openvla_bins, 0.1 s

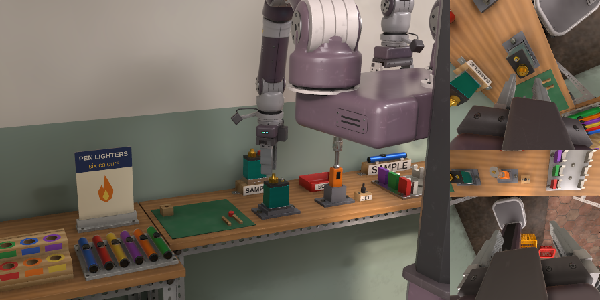R 426 -145 1501, 0 96 28, 84 -15 51, 94. L 116 46 1543, 0 96 28, -31 27 -91, 35. Base. Camera 1408, 0 -96 -28

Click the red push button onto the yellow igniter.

128 128 128 128 128 128 255 114 136 127 128 123 126 95 128 128 128
